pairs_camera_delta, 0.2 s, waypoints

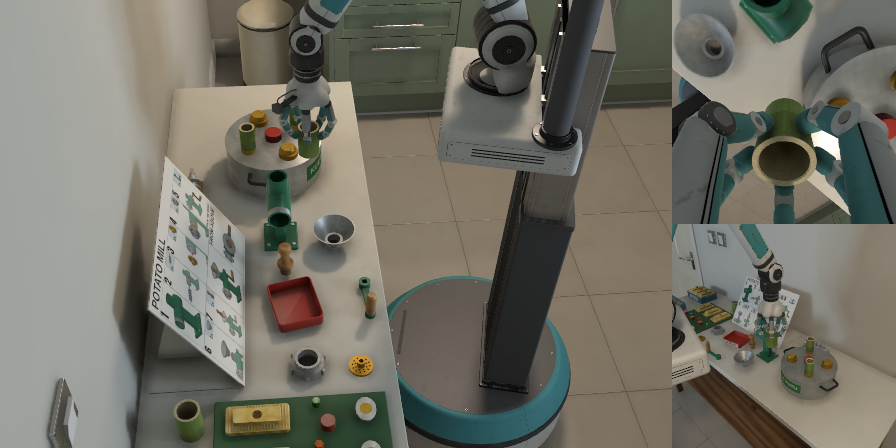R -63 -213 1834, -1 71 70, 5 -70 71, 42, tips 0 -28 147, 28 -9 146, 17 24 146, -17 24 147, -28 -9 147. Base. Camera 1380, 1 -71 -71

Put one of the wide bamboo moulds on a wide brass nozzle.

position x=-29 y=-46 z=+30 rotation rx=+0.5 ry=+4.3 rz=+4.2 grip=-15 thumb thumb_x=+0 thumb_y=+10 thumb_z=-4 index index_x=-11 index_y=+4 index_z=-5 middle middle_x=-7 middle_y=-10 middle_z=-5 ring ring_x=+7 ring_y=-12 ring_z=-6 little little_x=+13 little_y=+5 little_z=-6 | base forward=+0 left=+0 turn_left=+0.0
